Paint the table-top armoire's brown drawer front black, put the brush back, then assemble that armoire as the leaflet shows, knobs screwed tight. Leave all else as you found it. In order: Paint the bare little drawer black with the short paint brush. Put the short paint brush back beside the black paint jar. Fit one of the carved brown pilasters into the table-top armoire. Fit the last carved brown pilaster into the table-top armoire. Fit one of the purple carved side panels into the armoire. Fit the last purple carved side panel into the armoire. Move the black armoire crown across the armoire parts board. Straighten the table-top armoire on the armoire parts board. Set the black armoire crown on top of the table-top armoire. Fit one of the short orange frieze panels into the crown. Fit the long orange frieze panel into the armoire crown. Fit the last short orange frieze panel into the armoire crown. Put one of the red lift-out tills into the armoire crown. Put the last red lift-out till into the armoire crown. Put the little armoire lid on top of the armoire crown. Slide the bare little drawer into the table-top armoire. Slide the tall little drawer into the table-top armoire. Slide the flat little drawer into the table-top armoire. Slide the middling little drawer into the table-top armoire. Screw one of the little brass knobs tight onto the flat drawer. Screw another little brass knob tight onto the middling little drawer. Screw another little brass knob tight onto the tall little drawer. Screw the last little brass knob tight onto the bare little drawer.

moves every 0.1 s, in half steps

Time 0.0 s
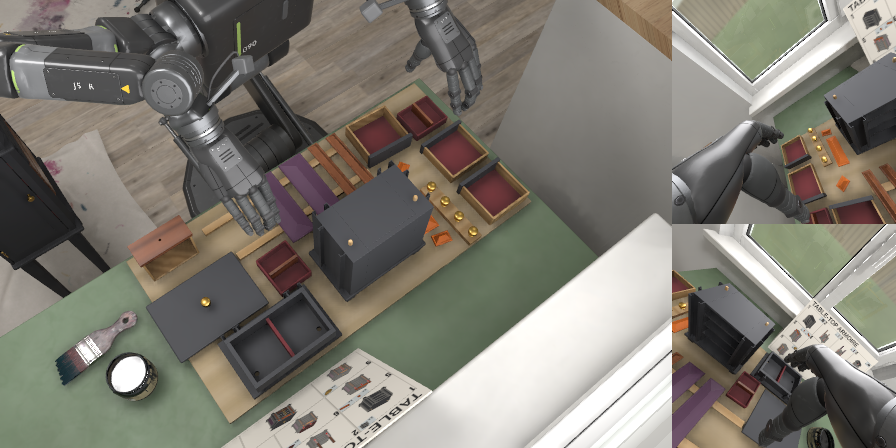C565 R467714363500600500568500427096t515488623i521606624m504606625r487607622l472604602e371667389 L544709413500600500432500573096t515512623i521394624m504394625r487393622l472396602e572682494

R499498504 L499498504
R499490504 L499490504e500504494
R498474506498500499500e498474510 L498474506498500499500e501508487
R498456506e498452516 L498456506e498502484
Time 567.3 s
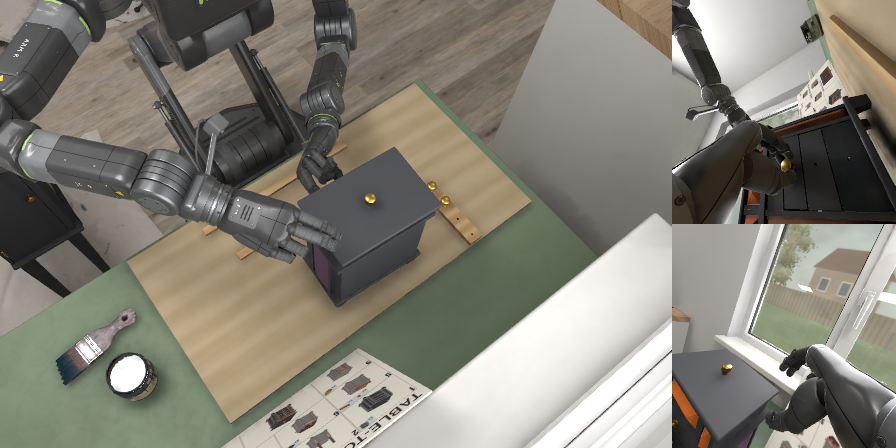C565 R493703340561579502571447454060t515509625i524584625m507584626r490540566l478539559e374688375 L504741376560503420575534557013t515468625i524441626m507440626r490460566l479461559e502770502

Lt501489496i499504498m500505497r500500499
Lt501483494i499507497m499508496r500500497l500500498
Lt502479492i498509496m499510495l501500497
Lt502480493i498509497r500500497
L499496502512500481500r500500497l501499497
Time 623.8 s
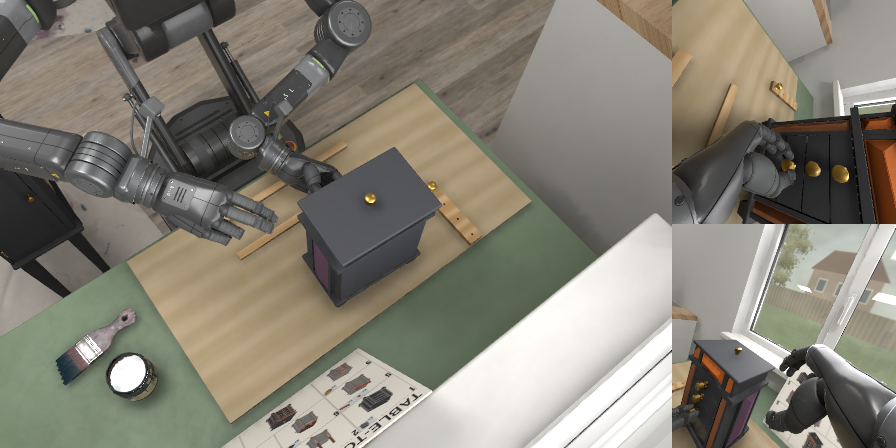C565 R470703347561579502571447453060t515509625i524584625m507584626r490540566l478539559e351688382 L504751376549497413423451459010t515466624i524441626m506442625r490458556l478459551e504732467

L502494501558500411500e473492479
L502494501554500416500e477518497
L500496503536500447500
hold
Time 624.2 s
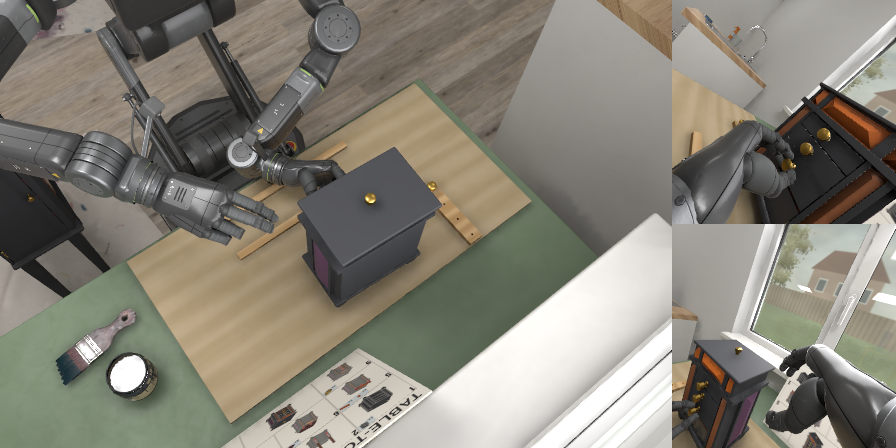C565 R470703347561579502571447454060t515509625i524584625m507584626r490540566l478539559e351688382 L504750376548502412413515452010t515467624i524441626m506442625r490457556l478458551e501733465

Lt503485495i498508497m500505497
Lt502487496i498506498m500504498r500499500
hold
Lt501493498i499503499m500502499
Lt501500500i501500500m500501500r500501500
L502498501487500520500t500501500i501499500m500499500
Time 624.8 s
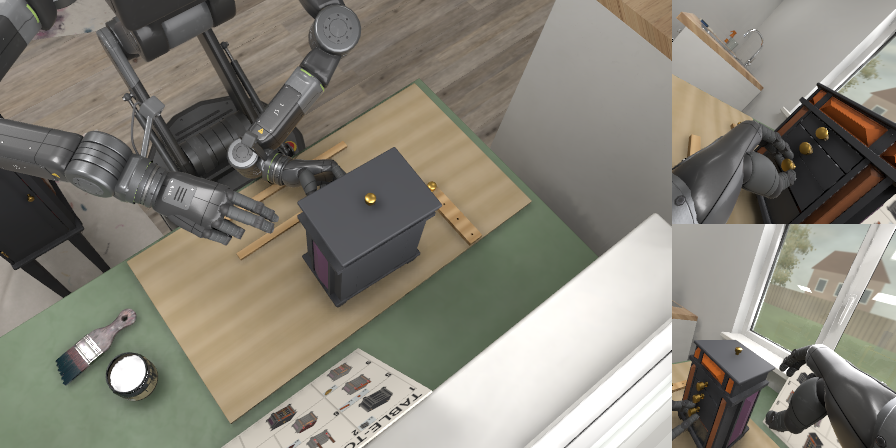C565 R470703347561579502571447454060t515509625i524584625m507584626r490540566l478539559e351688382 L504750376548502412413514452013t515468625i524440626m506441625r490457556l478458551e501733465

L502500501464500553500t500501500i500499500m500499500
L500500503448500578500t500502500i500498500m500498500
L499500502442500589500i500497500m500498500
L499498502442500589500t501502500m500498500e503536532
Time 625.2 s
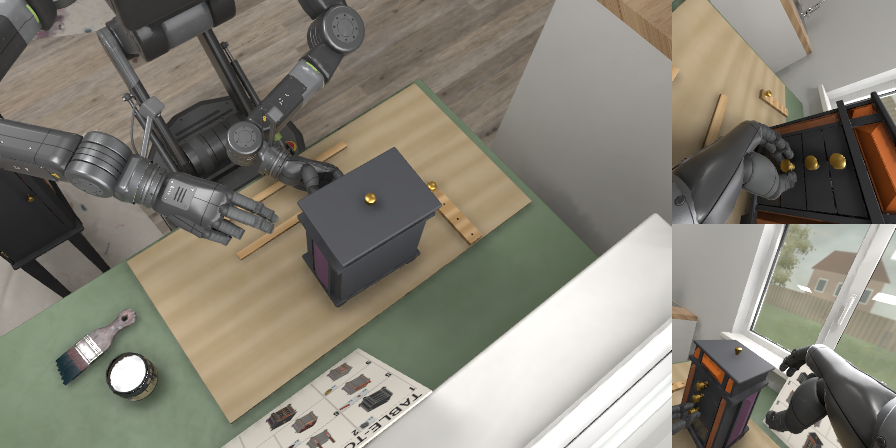C565 R470703347561579502571447453060t515509625i524584625m507584626r490540566l478539559e351688382 L504750376549497413424449459017t515470625i524437626m506438625r490458556l478458551e502737469

L500498503439498590500t501501500
L499500504441498588500
L499500504441500588500r500501503l501502502
L499498502441502588500t500499500m500499500r500501504l500501503
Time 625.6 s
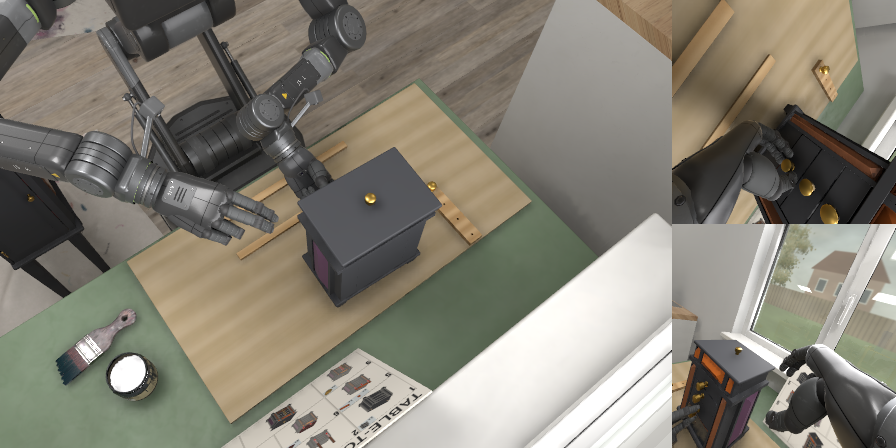C565 R470703347561579502571447453060t515509625i524584625m507584626r490540566l478539559e351688382 L504751376553494416475403492019t515471625i524436626m506437625r490459557l478459552e503745478

L499498502439500590500i499500500l501502506
L499498502441500588500r500501506
L500498503441500588500l500500503e504538561
L500496503441500588500r500501505l500500502e513528562
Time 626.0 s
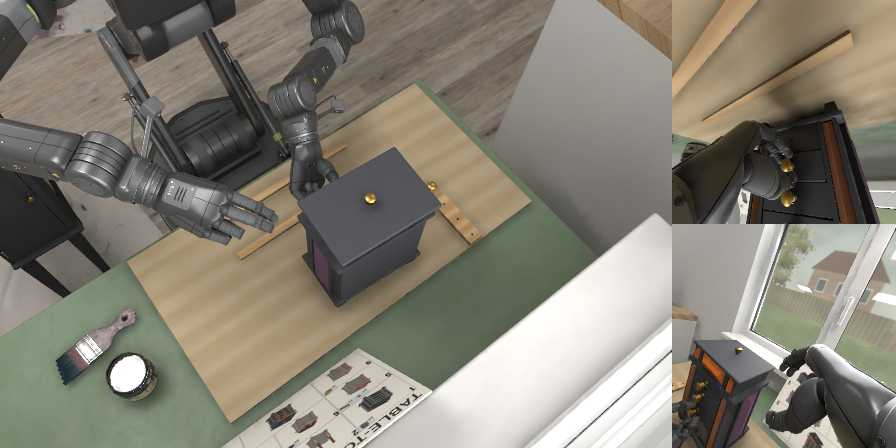C565 R470703347561579502571447453060t515509625i524584625m507584626r490540566l478539559e351688382 L504750376558495419538414533019t516470625i523436626m506436625r490460564l478460557e503754489

L499496502439502590500r500500502l500500502e511526561
L496498502441502588500r500500502
L498500503439500590500
L499498502454500568500l501500501
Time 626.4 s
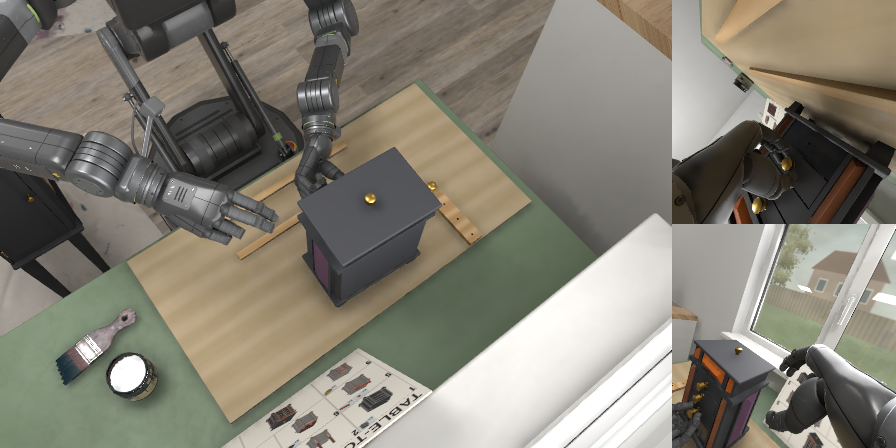C565 R470703347561579502571447454060t515509625i524584625m507584626r490540566l478539559e351688382 L504750376560500420577473558019t516470625i523436626m506436625r490460566l478461559e501761501

L500500503475500533500
hold
L499500502
hold
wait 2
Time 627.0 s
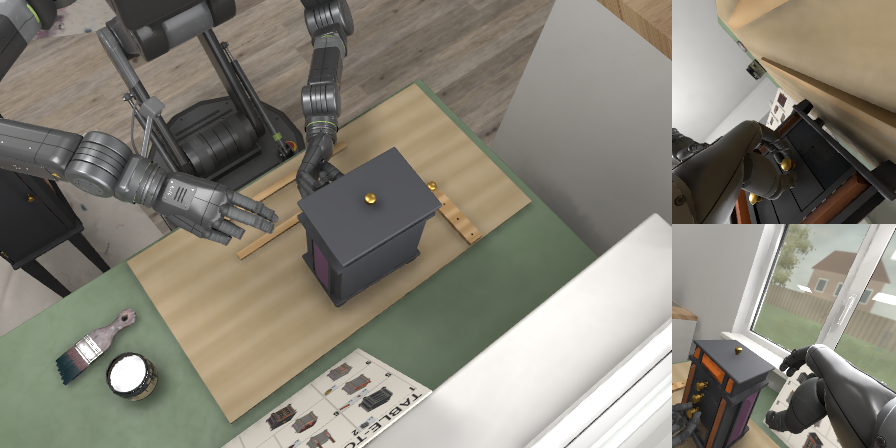C565 R470703347561579502571447453060t515509625i524584625m507584626r490540566l478539559e351688382 L504750376560499420579483559019t516470625i523436626m506436625r490460566l479461559e498763503

Lt499494500i500506500m500504501
hold
Li500506500m500505500
Lt500500499i500501499m500506499
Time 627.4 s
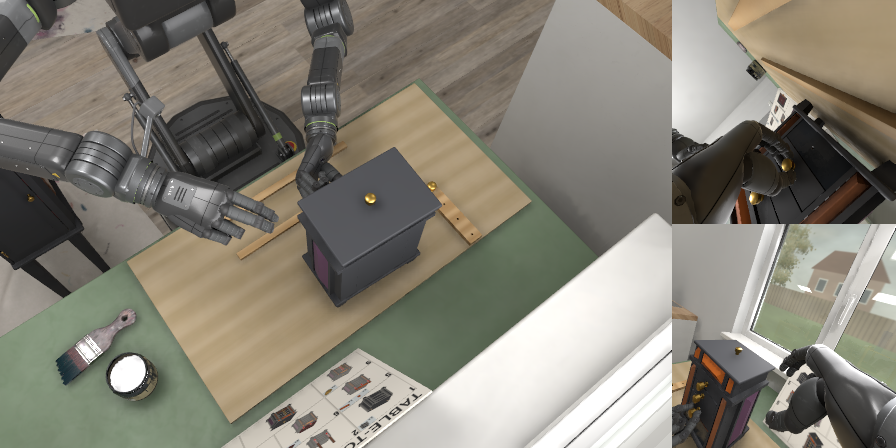C565 R470703347561579502571447454060t515509625i524584625m507584626r490540566l478539559e351688382 L504751376560499420579482559013t515468625i524439626m506440626r490460566l479461559e498763503

Lt501494498i499505498m500503498
Lt501487496i499507498m500504498r500500498l500500498
Lt501483495i499508498m500504498r500500497
Ll501500497
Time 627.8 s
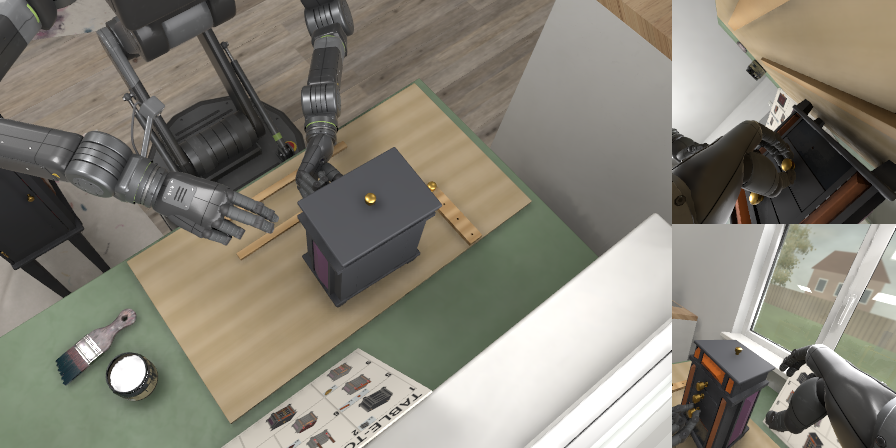C565 R470703347561579502571447454060t515509625i524584625m507584626r490540566l478539559e351688382 L504750376560499420579482559011t515467625i524440626m506441625r490460564l479461558e498763503

L500498503512500481500m500505498r500500497
L499498502536500447500t502486496r500500497l501500498
L502498501553500420500l500500498e545458457
L503500502559500412500t502485495i498508497m500506497r500500497l500500498
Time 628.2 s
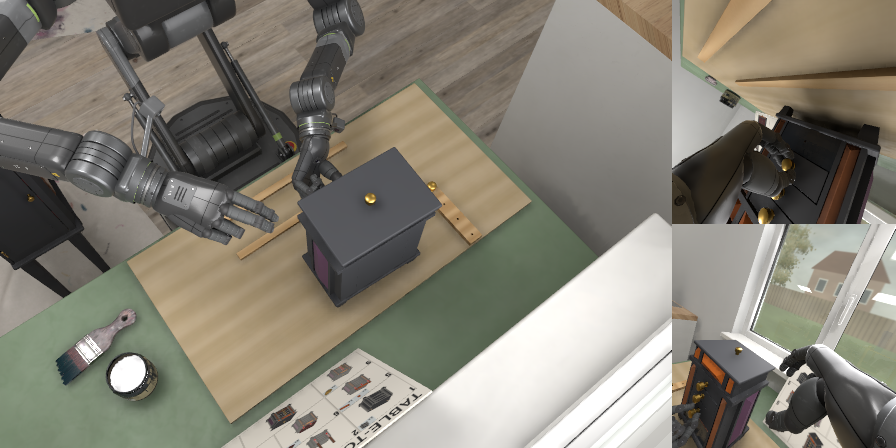C565 R470703347561579502571447454060t515509625i524584625m507584626r490540566l478539559e351688382 L504751376559496419562438548011t515467625i524440626m506441625r490460561l479460555e504758499

L503500502559500412500t502483495i498509497l500500498
L503498502561500410500t502482494i498510497m499507497r500499497l500499498e521448433
L502498504559500412500t502481494r500499497l500499498
L502498504559500412500l500499498
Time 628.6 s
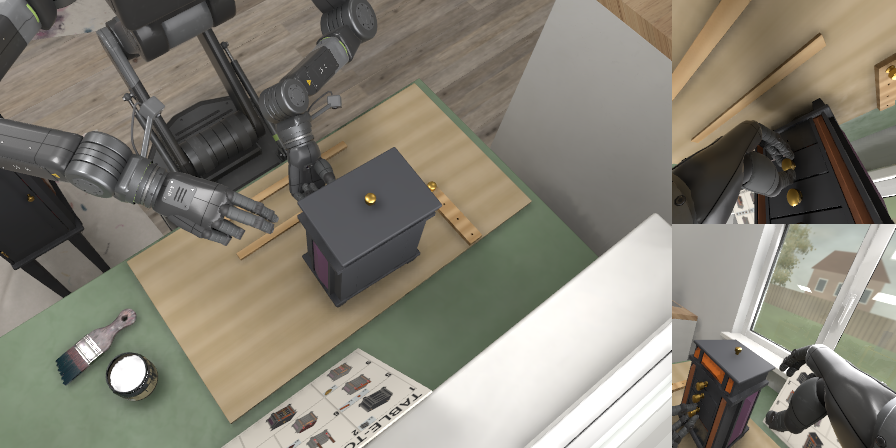C565 R470703347561579502571447453060t515509625i524584625m507584626r490540566l478539559e351688382 L504751376554493416506401512010t515466625i524440626m506441625r490459558l479460553e509748486

L503498502559500412500i498511496m500507497r500499498
L503496502559498412500
L502496501561498410500r500499499l500499499
L502496501561500410500
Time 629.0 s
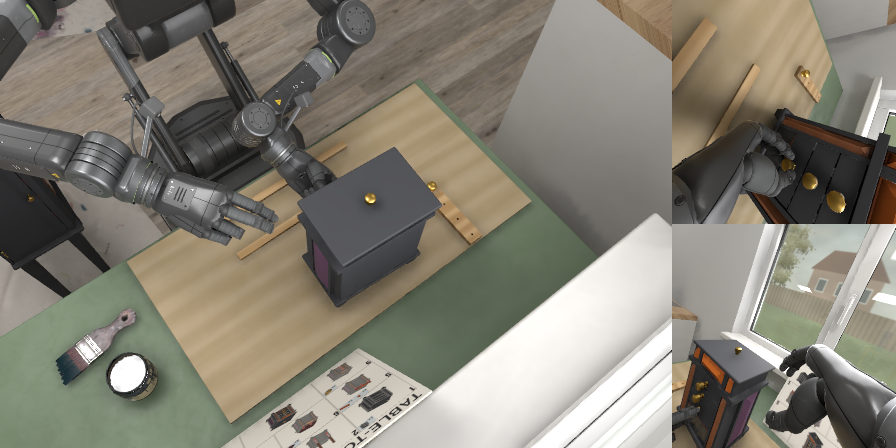C565 R470703347561579502571447453060t515509625i524584625m507584626r490540566l478539559e351688382 L504751376550495414444422472010t514466625i525441626m506441625r490459557l478459551e507737473

L502496504559500412500
L502496504558500411500t503481493r499498499
L502496501557500412500e475484473
L502494501558500411500e477504487
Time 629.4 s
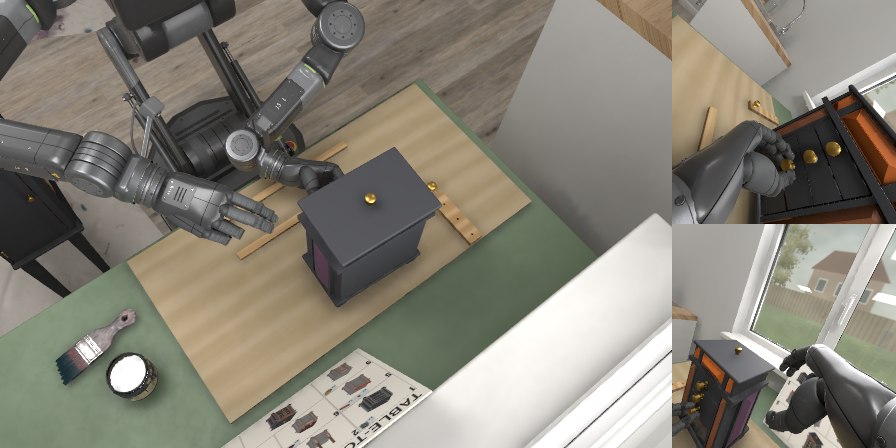C565 R470703347561579502571447453060t515509625i524584625m507584626r490540566l478539559e351688382 L504750376548499412413488452010t514466625i525441626m506441625r490457556l478458551e502731465

L500496503545500431500e483514499
L500498503523500467500
hold
Lt504481493
hold
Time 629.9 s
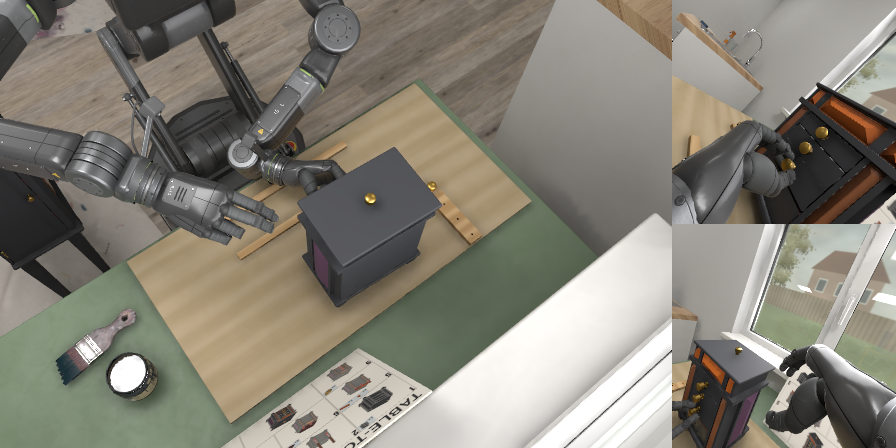C565 R470703347561579502571447454060t515509625i524584625m507584626r490540566l478539559e351688382 L504750376548502413413516452010t514466624i525441626m506441625r490457556l478458551e501733465

Lt503485496i498508498m500505498
Lt501495499i499503499m500502499
L500498503495500506500t500501500i500499500m500499500
L502498501475500536500t500501500m500499500
L502498501455500569500t500501500i500498500m500498500
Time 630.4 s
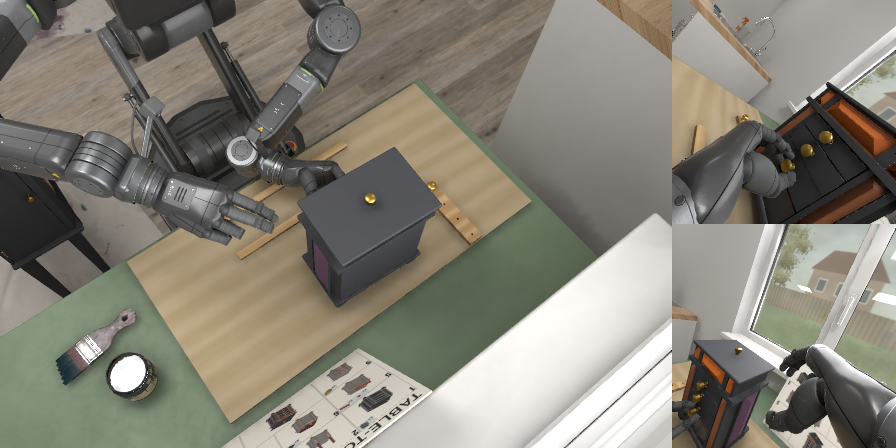C565 R470703347561579502571447454060t515509625i524584625m507584626r490540566l478539559e351688382 L504750376548500412413495452014t514469625i525440626m506440625r490457556l478458551e501733466

L500500503445500586500t500502500i500497500m500498500
L500498503439500590500t500503500i500496500m500496500
L500500503438498591500
L500500503441500591500m500498500
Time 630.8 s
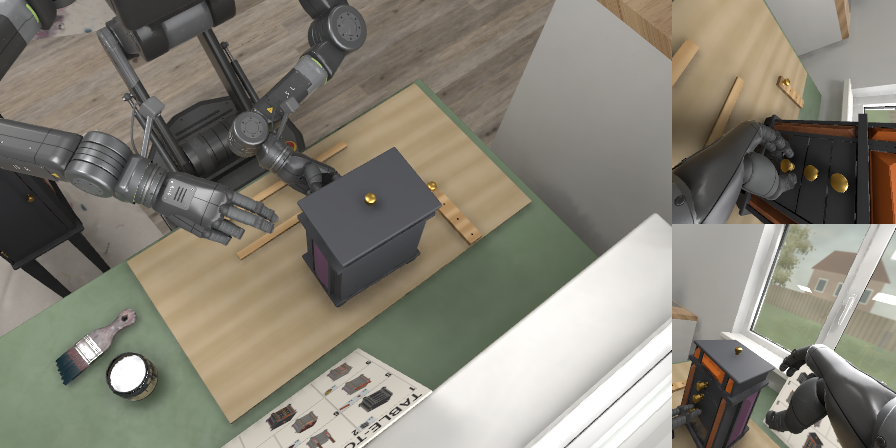C565 R470703347561579502571447454060t515509625i524584625m507584626r490540566l478539559e351688382 L504751376551495414440426469021t514472625i525436626m506436625r490457556l478458551e502739471

L498498503442500589500t501500500i499499500m500501500r500502504l500502504
L498498503441500588500m500501500r500501503l500501503
L499498502439500590500t501499500r500502507l501502506
L499498502441500588500r500500504l501500503e495550559
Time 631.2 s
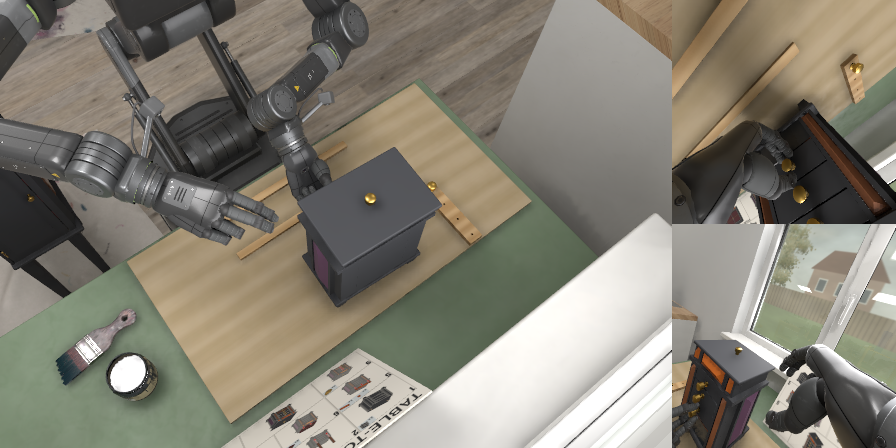C565 R470703347561579502571447454060t515509625i524584625m507584626r490540566l478539559e351688382 L504751376555494417500400507020t515471625i524436626m506436625r490459561l478460555e504748482

L499496502441500588500r500501503l500500503
L500498503441500588500r500500502l500500502e502538564
L500496503439500587500r500500502e516524562
L500498503441500588500r500500502
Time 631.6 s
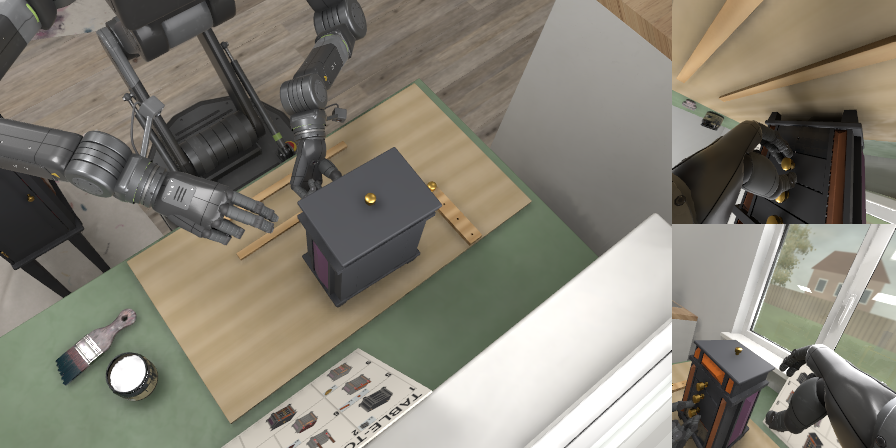C565 R470703347561579502571447454060t515509625i524584625m507584626r490540566l478539559e351688382 L504750376559496420557432546020t515471625i524436626m506436625r490459564l478460558e504756494

L498500503441502588500r500500502l501500501
L498500503444502580500
L499500502464500551500r500501501
L499498502485500519500r500501501l500501501
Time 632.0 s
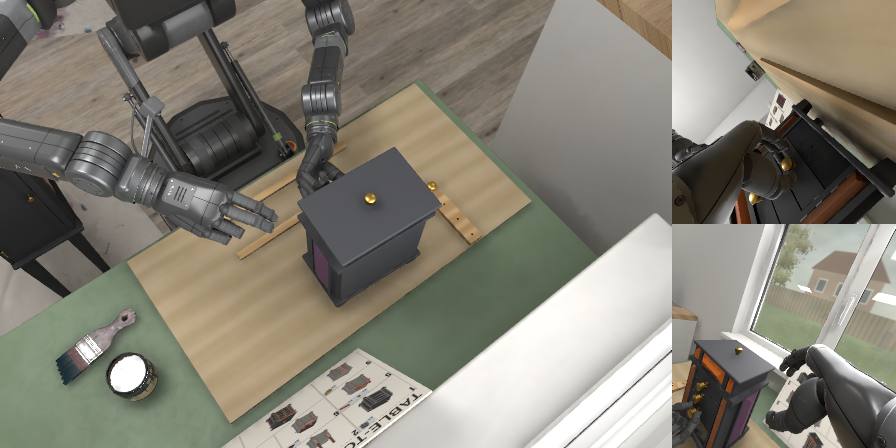C565 R470703347561579502571447454060t515509625i524584625m507584626r490540566l478539559e351688382 L504750376560500420579483559020t515471625i524436626m506436625r490459566l479460559e499763503

hold
hold
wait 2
Lt500495500i500505500m500503500
Lt500493500i500507500m500505500
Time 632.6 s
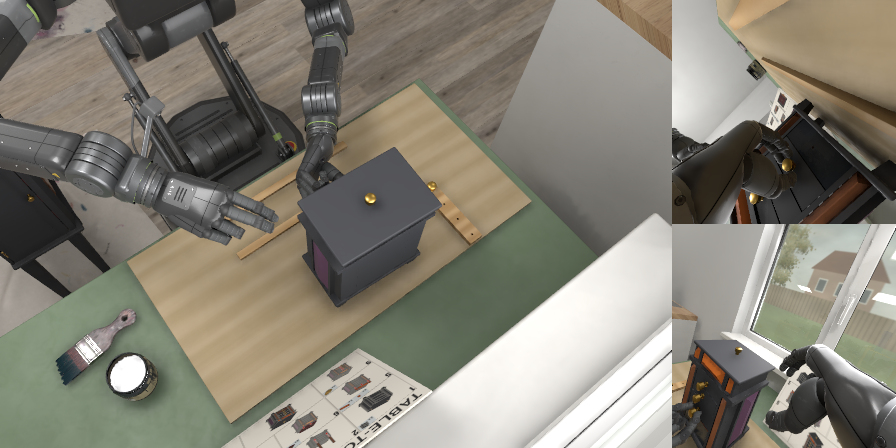C565 R470703347561579502571447454060t515509625i524584625m507584626r490540566l478539559e351688382 L504750376560499420579483559016t515469625i524438626m506438625r490460566l478461560e498763503

Li500507500m500505500
Lt500498499i499502499m500505500
Lt501494498i499505498m500501499
Lt501487496i498508497m500504498r500500498l501499498
Lt502480494i498510497m500506497r500500497
L500498503l501499497
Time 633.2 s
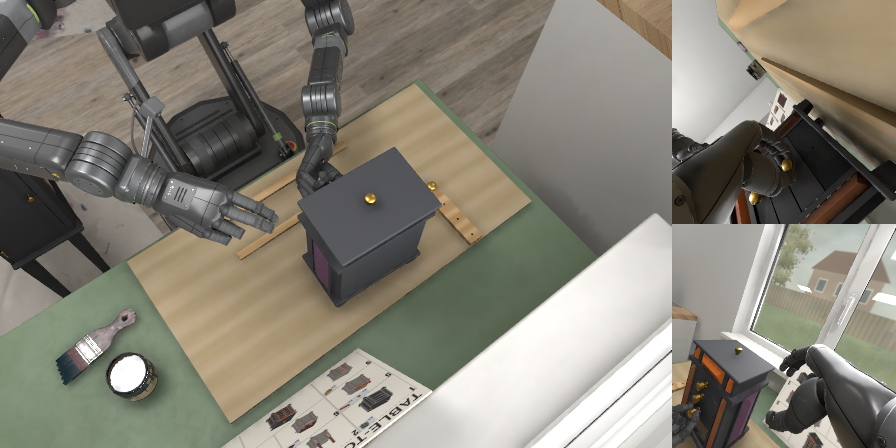C565 R470703347561579502571447453060t515509625i524584625m507584626r490540566l478539559e351688382 L504750376560499420579482559011t514467625i524440626m506441625r490460565l479461558e498763503

L500498503502500494500i498510497r500500497l501500497
L499498502522500464500m499507497r500500497
L499500502545500431500t502486495i499509497m499505497r500500497l500500498
L502500501558500414500r500500497l500500498
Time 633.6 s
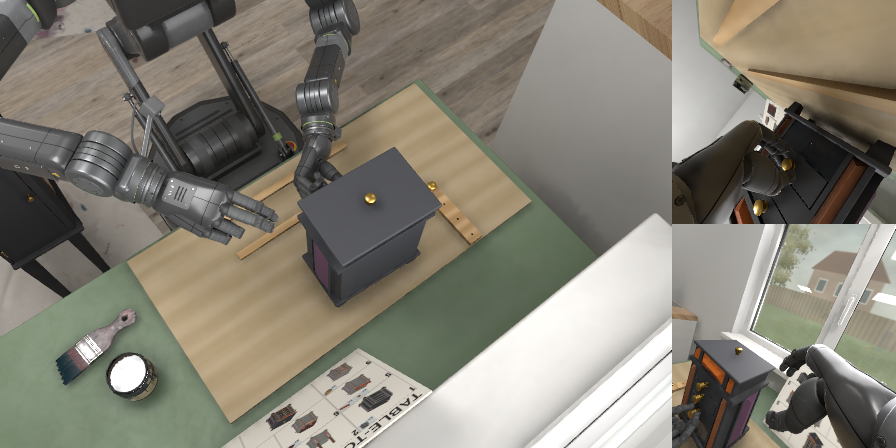C565 R470703347561579502571447454060t515509625i524584625m507584626r490540566l478539559e351688382 L504750376559497420571455554011t514466625i524440626m506441625r490460561l479460555e503759500

L503500502561500410500t502484495i498510497m500506498l500500498
L503498502561500410500t502482494i498510497m500506498r500499497l500499498e528446433
L503498502561500410500t503480493i497511496m500507497l500499498
L503498502561500410500r500499498l500499498
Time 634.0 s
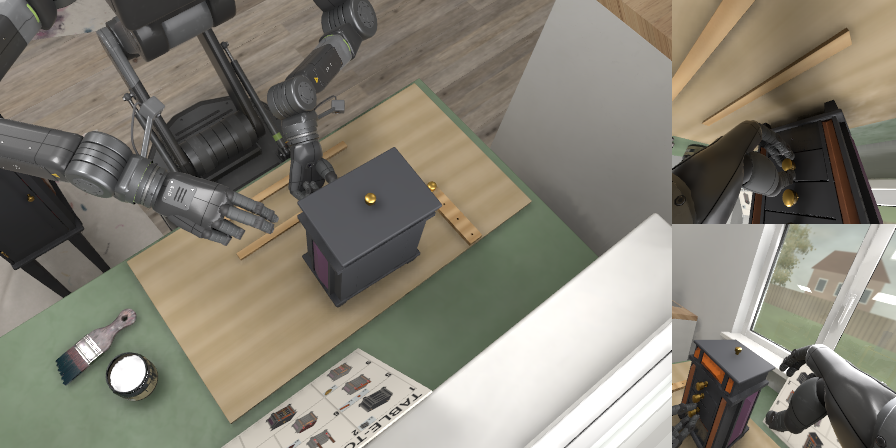C565 R470703347561579502571447453060t515509625i524584625m507584626r490540566l478539559e351688382 L504751376555493417522405522010t514466625i524441626m506442625r490460558l479460553e509748487

L503498502559498412500r500499498
L503496502561498410500l500499499
L502496504559500412500
L502496504559500412500r499498499
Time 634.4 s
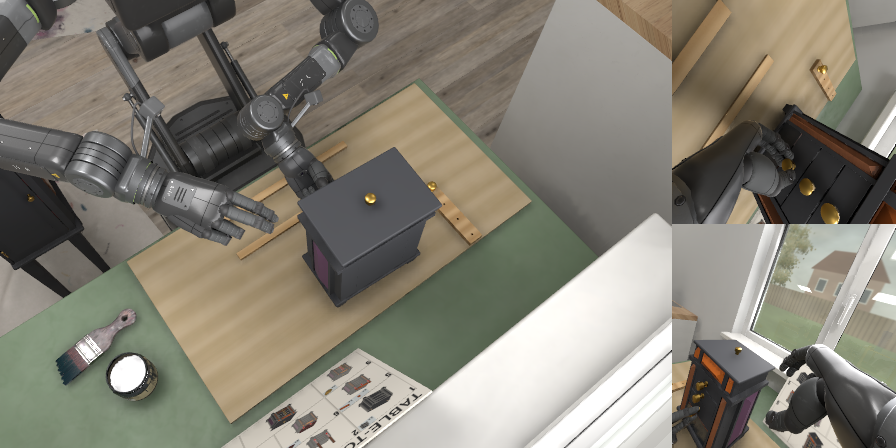C565 R470703347561579502571447453060t515509625i524584625m507584626r490540566l478539559e351688382 L504751376551494414459411481010t514466625i524441626m506442625r490459556l478459551e508738474

L503496502558500411500
L502496501558500411500
L502494501558500411500
L502494501558500411500e472496481
